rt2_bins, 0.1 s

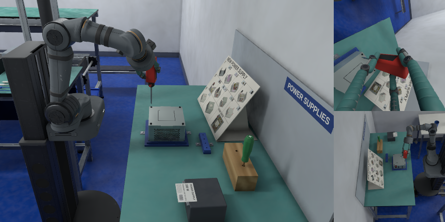R 387 41 281, 18 78 -60, -38 62 69, 59. Base. Camera 400 -1067 688, 5 87 -48, 100 -4 3

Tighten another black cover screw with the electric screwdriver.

0 128 110 128 128 128 126 156 128 128 128
